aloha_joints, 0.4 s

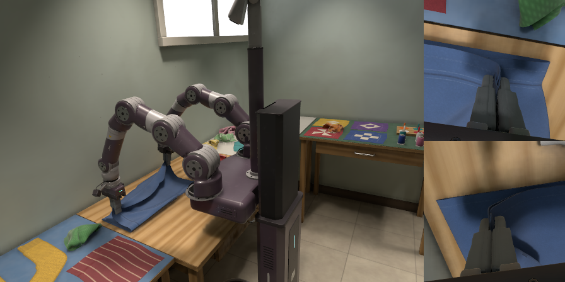R joints -2 45 16 76 0 36 -88, 570 -175 878, 13 0 -99, -99 0 -13, 5. L joints 8 47 8 97 0 26 -99, 492 252 840, 4 0 -100, 100 -1 4, 7. Torso joints 690. Base. Camera -460 898 1485, 53 -79 -32, -84 -54 -7
[0.147, 0.813, 0.142, 1.686, 0.005, 0.461, -1.733, 0.07, -0.027, 0.783, 0.272, 1.328, -0.002, 0.626, -1.540, 0.05, 0.690, 0.000, 0.000, 0.000]

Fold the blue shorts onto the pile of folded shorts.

[0.145, 0.877, 0.140, 1.625, 0.005, 0.457, -1.731, 0.06, -0.028, 0.936, 0.249, 1.187, -0.007, 0.601, -1.535, 0.00, 0.690, 0.000, 0.000, 0.000]
